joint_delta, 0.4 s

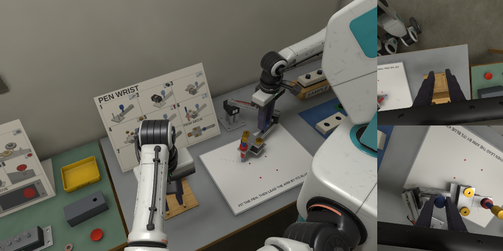R joints 111 39 -107 111 -76 81 -111, 415 -149 115, 0 0 -100, 0 100 0, 27. L joints 127 69 -104 115 110 -103 27, 372 328 218, 0 0 -100, 33 94 0, 28. Torso joints 306. Base. Camera 32 523 888, 54 -44 -71, -69 -72 -8

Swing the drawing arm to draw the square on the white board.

R497530506523492508411473 B500500500
